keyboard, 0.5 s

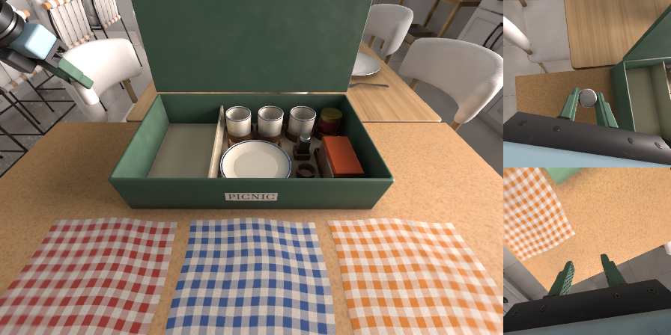R 440 204 225, 0 100 1, 27 -1 96, 50. L -374 213 444, 16 89 44, 94 -1 -33, 30. Base. Head 0 48. Camera 390, 0 74 67, 100 0 0

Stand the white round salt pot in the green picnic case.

L> d104 s25 e14 x30
